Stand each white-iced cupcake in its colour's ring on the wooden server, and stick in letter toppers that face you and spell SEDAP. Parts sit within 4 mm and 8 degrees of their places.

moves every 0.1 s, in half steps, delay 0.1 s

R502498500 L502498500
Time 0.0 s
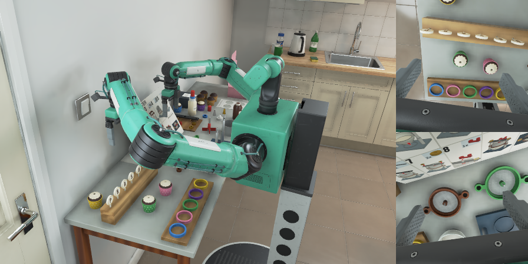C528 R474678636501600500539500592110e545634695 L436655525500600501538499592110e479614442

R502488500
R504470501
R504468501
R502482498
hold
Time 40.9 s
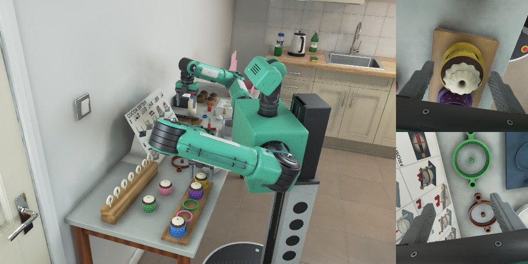C528 R493677655500600499596500472077e559657709 L513719557500600500596500472077e485626478

L466450486
L439470479
L420486472
L412498471e504514454
L410506470e502516462
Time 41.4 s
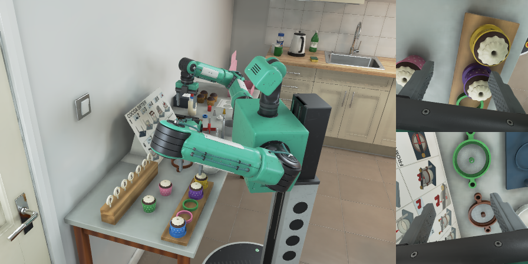C528 R493677654500600499596500472077e559657709 L499710552500600500596500472077e488622466

L412512471e499522467
L416516471e498526473
L427516476e498522483
L445512482
L472506490
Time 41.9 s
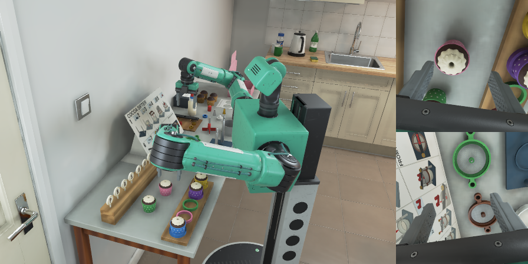C528 R493677654500600500596500472077e559657709 L477714545500600500596500472077e489627458

hold
hold
hold
hold
hold
L501532504
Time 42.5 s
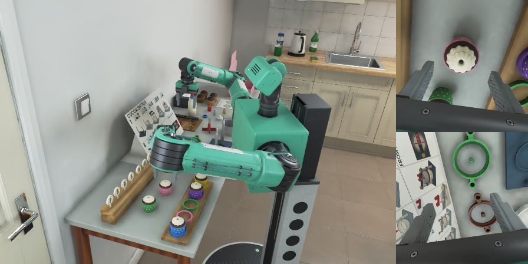C528 R493677654500600499596500472077e559657709 L475715544500600500596500472077e488628457

L500564508
L501570506
L502548502
L502526498e494512507
L503512497
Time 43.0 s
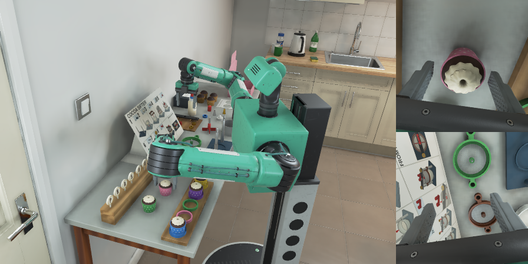C528 R493677655500600499596500472077e559657709 L475727546500600500596500472077e485636460

hold
hold
L502498500500500500470
hold
L502498498
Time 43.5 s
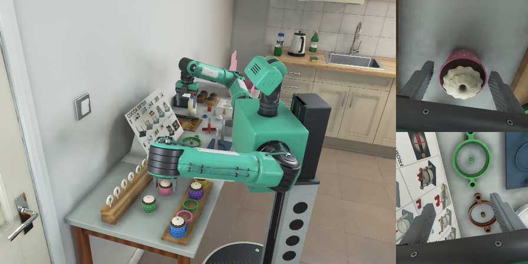C528 R493677654500600499596500472077e560657709 L475729546500600500596500472069e485636461

hold
hold
hold
hold
hold
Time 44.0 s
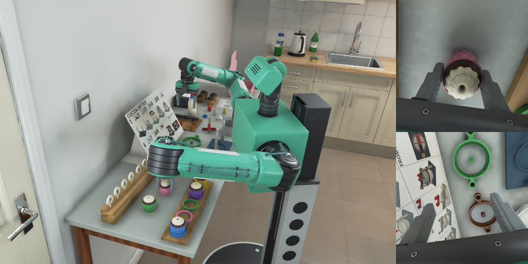C528 R493677654500600499596500472077e560657709 L475729546500600500596500472050e485636461

L502464498
L503430495
L510418484e520454474
L520428465e527454463
L534446440
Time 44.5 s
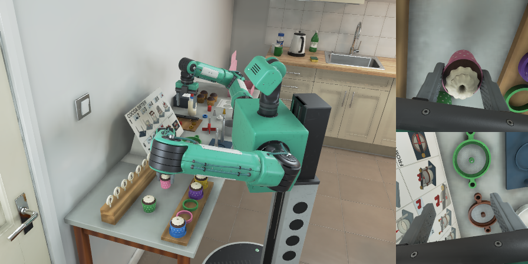C528 R493677655500600499596500472077e560657709 L476716544500600500596500472049e488630457

L545466418
L552482405
L552492403e551492409
L554498403e557496410
L553500405e561504409
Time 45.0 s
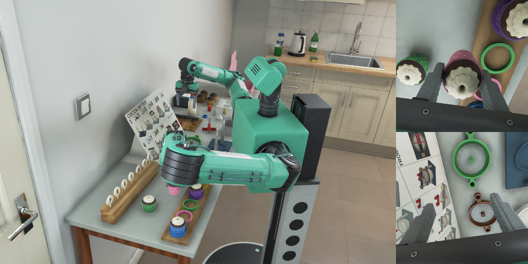C528 R493677654500600499596500472077e559657709 L487710522500600500596500472049e499625437

L550504411e562510413
L544512420e557516425
L530526445e535520452
L519538471e511520478
L506528489500500500500
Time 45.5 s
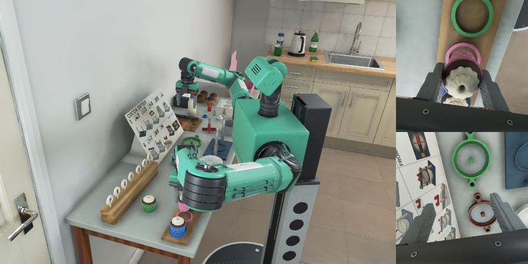C528 R493677654499600500596500472077e560657709 L498714503500600500596500472049e513627417

L503510497
hold
hold
L501514496
L499530494
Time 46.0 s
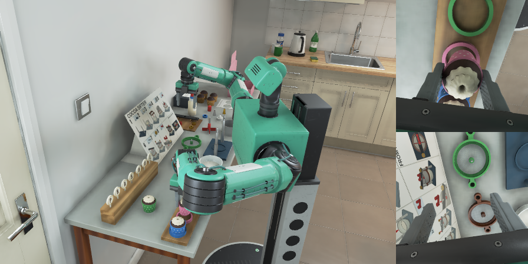C528 R493677654500600499596500472077e559657709 L498716502500600500596500472049e514629416

L499536494
L501528496
L502516498
L502508500500500500528
hold
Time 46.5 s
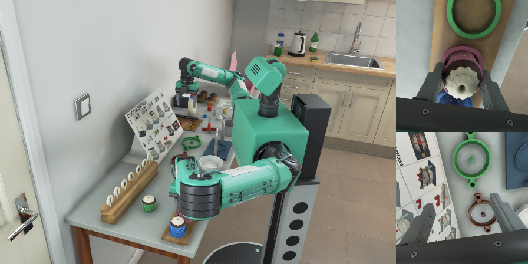C528 R493677654500600499596500472077e559657709 L498724501500600500596500472052e512634416

L502502498
hold
hold
hold
L502464498
L500430498e521462496
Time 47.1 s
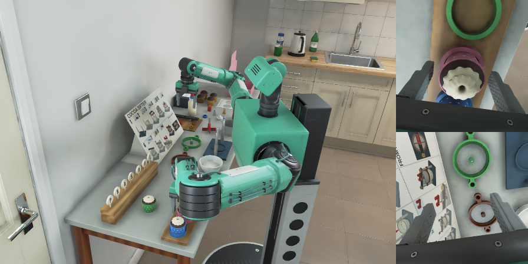C528 R493677654500600499596500472077e559657709 L498724501500600500596500472077e511634416

L489426504e518456500
L475446511
L448472521
L426492531
L414508538e450506551
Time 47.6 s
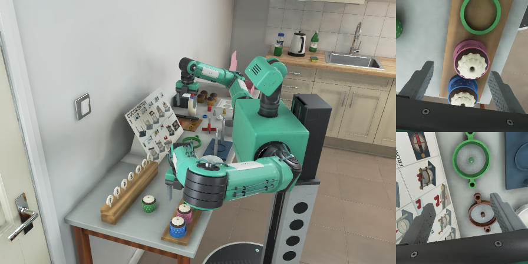C528 R493677654499600499596500472077e559657709 L492710504500600500596500472077e513626418

L411512540e449508554
L411512540e451512555
L414512537e456518552
L428510531e463518545
L445506525e471516537
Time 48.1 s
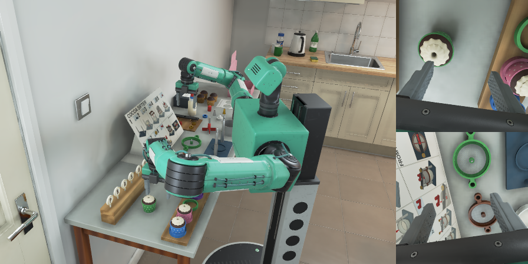C528 R493677655500600500596500472077e560657709 L468713514500600500596499472077e500629431

L470502514e486506519
hold
hold
hold
L498536498
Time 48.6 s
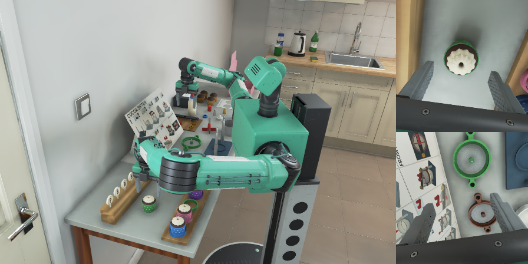C528 R493677654500600499596500472077e560657709 L461714517500600500596500472077e497631436

L497570497
L498572498
L500550498e488526510
L504526499e495508505
L504510499
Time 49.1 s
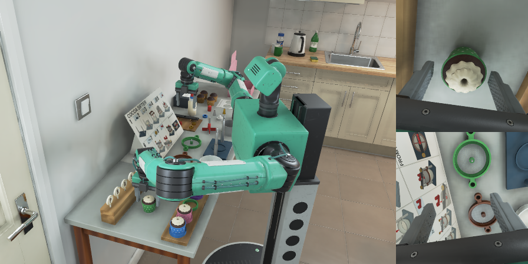C528 R493677654500600499596500472077e559657709 L460727517500600500596500472077e494638437

L502502498
hold
L502500498500500500471
hold
hold
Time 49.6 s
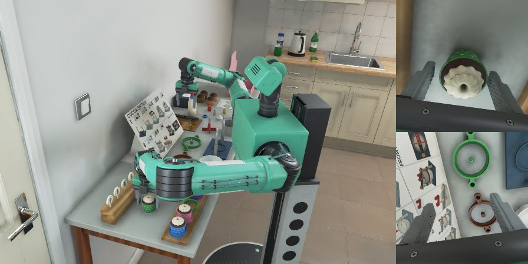C528 R493677654500600499596500472077e559657709 L460729517500600500596500472063e494638438

hold
hold
hold
hold
L502464498500500500497
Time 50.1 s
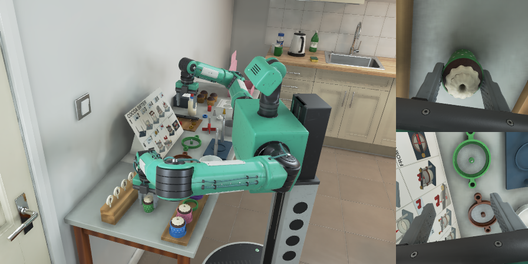C528 R493677654500600499596500472077e559657709 L460729517500600500596500472050e494638438

L504430499
L520414500
L545422500e524454485
L578442501e527454479
L602466502e525466481
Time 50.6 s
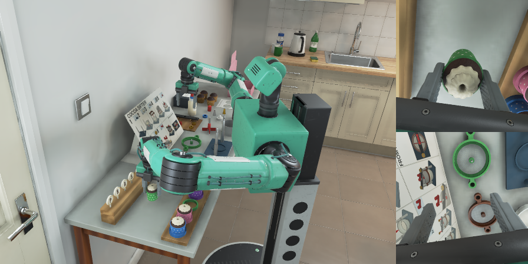C528 R493677654500600499596500472077e560657709 L466712518500600500596500472049e498630435

L616484503e520476484
L618496501e515482489
L614502502e507488495
L604510502e502492502
L573528502
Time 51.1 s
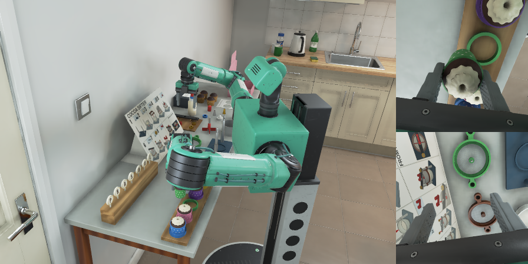C528 R493677654500600499596500472077e559657709 L495710519499600500596500472049e503623431

L541542501
L516532500
hold
hold
hold
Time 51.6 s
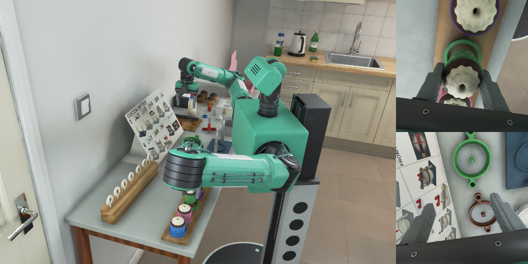C528 R493677654500600499596500472077e559657709 L503716519500600500596500472049e501626433

hold
L502516498
L502534498
L502538498
L502528498
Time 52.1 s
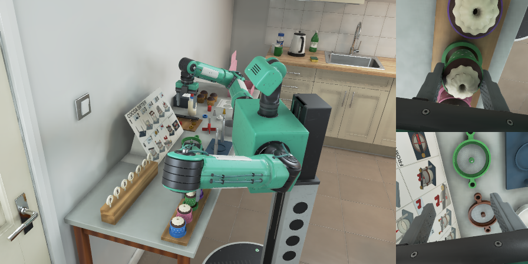C528 R493677654500600499596500472077e559657709 L503721519500600500596500472049e499628434

L502516498
L502508498500500500528
hold
hold
hold
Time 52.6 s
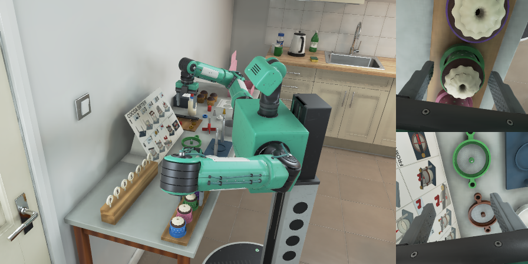C528 R493677654500600499596500472077e559657709 L503724519500600500596500472077e498631435

L502500498
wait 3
L502464498e511474494
L498432500e523454491
L478426507e520458494
L454440514500502500500e510474502
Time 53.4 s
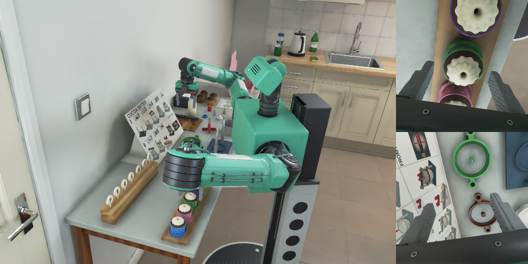C528 R493677654500600499596500472077e559657709 L502716520500600500596500472077e500626434

L430454522e497486514
L414466526500502500460e487496524
L405474530502502500460e481502531
L405476530502502502463
L405478530500502502500
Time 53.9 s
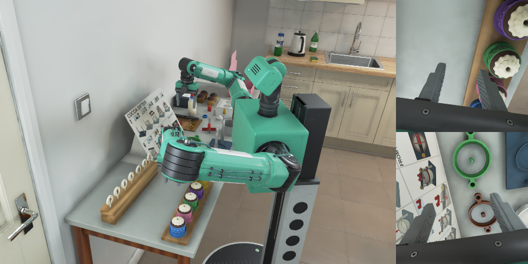C528 R493677654500600499596500472077e559657709 L481706526501600500596500470035e499623438

L405480530500502502500
L405484530500502500500e473512547
L403486530502504502500e472512551
L403486530e472516555
L408488529502502502500e473516558
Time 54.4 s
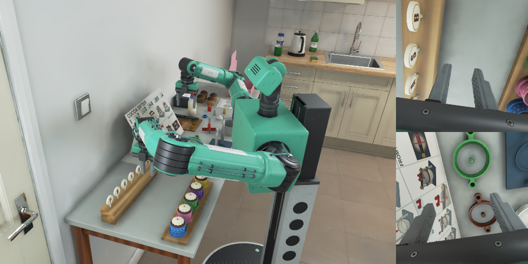C528 R493677655500600500596500472077e559657709 L456701534500600500595500468030e492625449

L421492526
L438496519
L467496509
L491498502
hold
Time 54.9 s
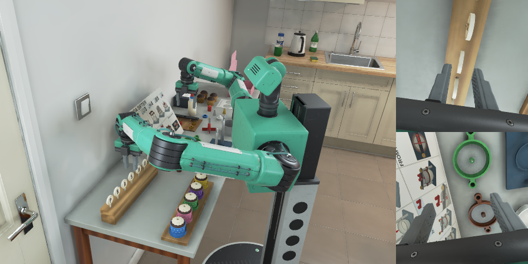C528 R493677655500600499596500472077e559657709 L439700540500600500595500467030e487629460

hold
hold
hold
L497504493
L496512489
L498526489
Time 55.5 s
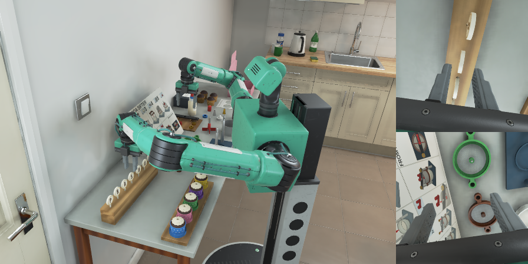C528 R493677655500600499596500472077e559657709 L439701539499600500595501468030e487629460

L499536494500502500500
L501542496e492520507
L502540498500500500500
L504526499
L504512499
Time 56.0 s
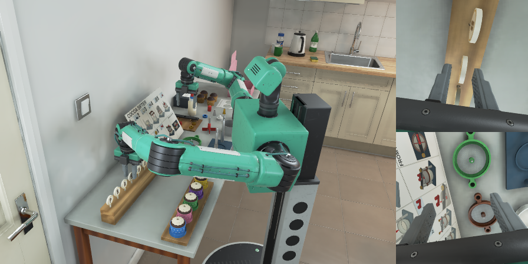C528 R493677655500600499596500472077e559657709 L439711538500600500594500467030e486634460

hold
hold
L502498498500500500470
hold
hold
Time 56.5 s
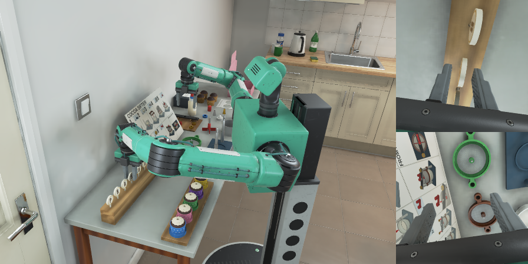C528 R493677654500600499596500472077e559657709 L439712538500600500594500467018e486635460

hold
hold
hold
hold
L500474498
L502448498
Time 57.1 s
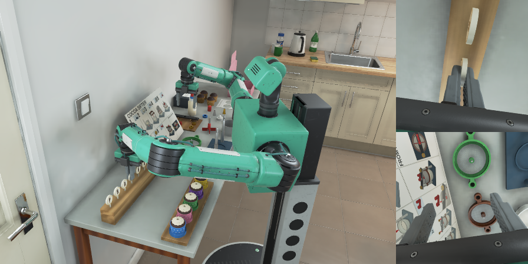C528 R493677654500600499596500472077e559657709 L439711538500600500594500467005e486635460

L502432498e508470502
L503430497e510466500
L508426490e513464495
L519428480e518464481
L538454457500498500500e526470455
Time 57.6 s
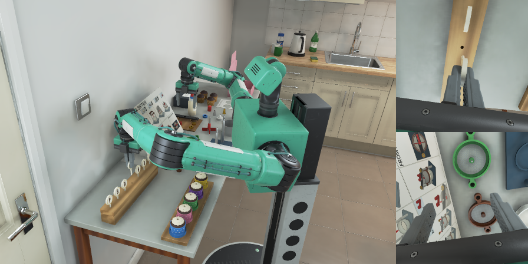C528 R493677655500600499596500472077e560657709 L440694537500600500594500467005e489627459

L557484435
L569506417500498500500
L575514410
L577518408500496498500e551502409
L579518411e556502412
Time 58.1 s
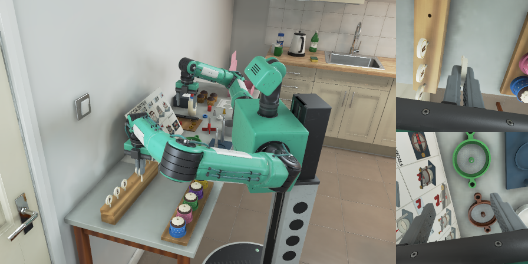C528 R493677654500600499596500472077e559657709 L455692519499600501595501469005e498623439

L579518411e562506413
L577518410498498500500e566512414
L577518408e572516415
L576518412e575522420
L566516424500498498500e570522431
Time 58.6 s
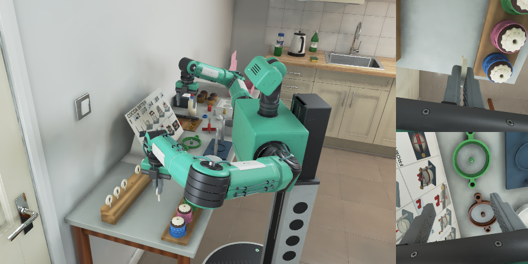C528 R493677654500600499596500472077e560657709 L475697496499600500596501471005e515625416

L552512440e558518449
L530506466
hold
hold
hold
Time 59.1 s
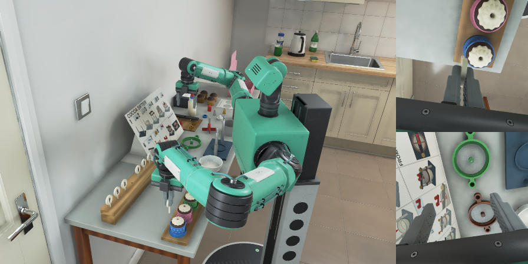C528 R493677654500600500596500472077e560657709 L484699485500600500596500472005e528628405

L523500491498500502500
L543502481496498501500
L545506479496498501500
L534510485496500501500
L518514494
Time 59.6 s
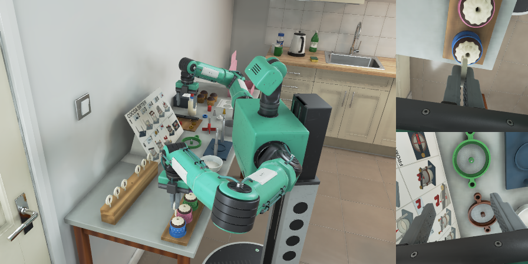C528 R493677654499600499596500472077e560657709 L491701482499600498596500472005e532629402

L507518497
L500522500
L502526498
L502528498
L502524498e496504499
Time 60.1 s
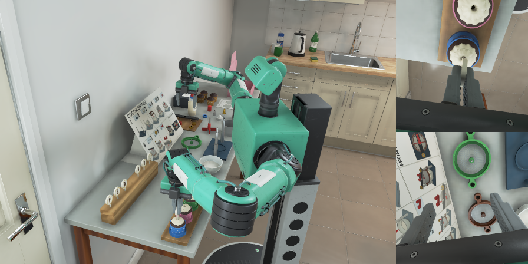C528 R493677654500600499596500472077e560657709 L492706482499600497596500472005e531632401

L502514500
hold
hold
hold
L502500498502500500525
hold
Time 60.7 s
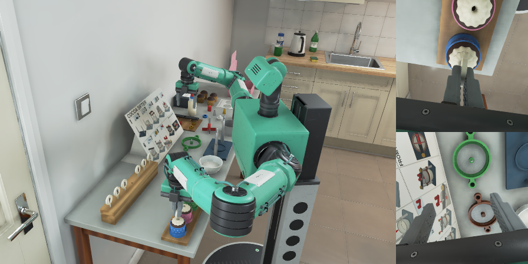C528 R493677654500600499596500472077e560657709 L492709482499600497596500472005e530632402

hold
L502498498
L502484498
L500460498
L500440498
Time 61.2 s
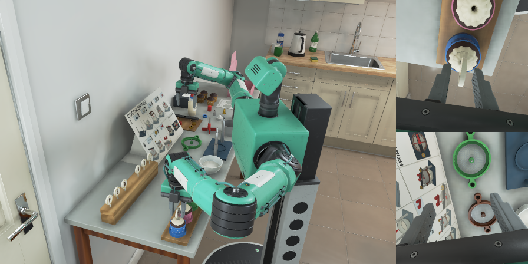C528 R493677654500600499596500472077e560657709 L492708482499600497596500472030e531632401

L502432498
L497438516
L484454544e463460539
L469472575e431458563
L461490596e413464581
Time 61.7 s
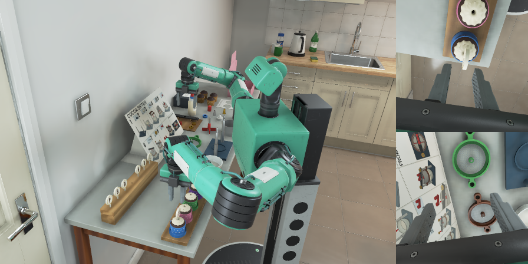C528 R493676654499600500596500472077e560657709 L490693486499600498596500472030e531625404

L457502605500502500500e407476590
L458506608502502500500e412482595
L458508608502502500500
L458510608502502500500
L457510605e431504600
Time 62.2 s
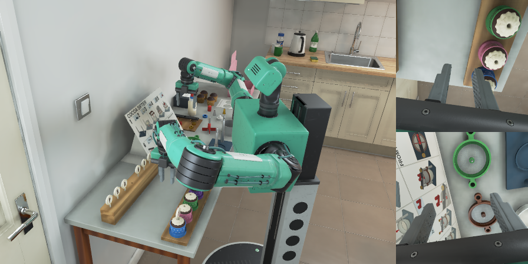C528 R493677654500600500596500472077e559657709 L479693513500600498596500471030e508618428

L457510605504502501500e441504602
L456510607e447510603
L456512607e451516604
L456510607502502500500e457520605
L456510607e462522606
